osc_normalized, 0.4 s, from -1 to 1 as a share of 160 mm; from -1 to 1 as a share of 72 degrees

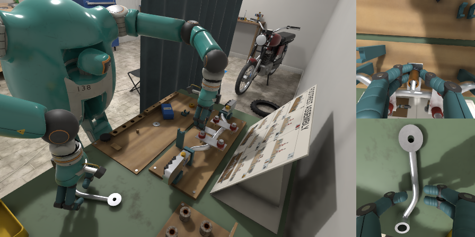R 408 -267 850, 0 0 -100, 43 -90 0, 28, tips 0 -23 130, 12 22 131, -12 22 131. L 549 152 921, 1 -4 -100, -1 100 -4, 13, tips 0 15 144, 12 -14 145, -12 -16 146. Base. Camera 762 -406 1346, -41 71 -57, 83 55 9

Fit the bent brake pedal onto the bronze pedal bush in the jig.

[0.006, 0.001, -0.051, 0.000, 0.000, 0.000, 0.55, 0.000, 0.000, 0.000, 0.000, 0.000, 0.000, 0.000, 0.000, 0.000, 0.000, 0.000, 0.000, 0.000, 0.000, 0.000, 1.00, 0.000, 0.000, 0.000, 0.000, 0.000, 0.000, 0.000, 0.000, 0.000, 0.000, 0.000, 0.000]
